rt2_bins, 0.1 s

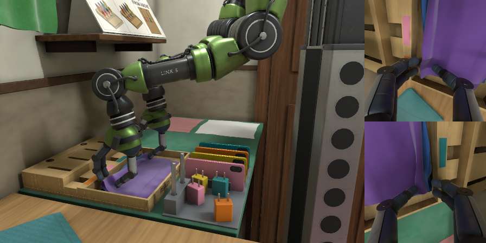R 461 88 41, 37 -10 -93, 89 -25 38, 27, tips 0 -23 146, 12 21 147, -12 21 146. L 510 277 41, 36 -10 -93, -89 24 -38, 26, tips 0 22 145, 12 -21 146, -12 -21 146. Base. Camera 290 913 350, 6 -97 -25, -100 -6 -1

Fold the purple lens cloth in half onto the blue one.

0 128 128 131 128 128 128 201 128 128 128 128 128 128 128 128 128 128 128 131 128 128 128 203 128 128 128 128 128 128 128 128 128 128 128 128
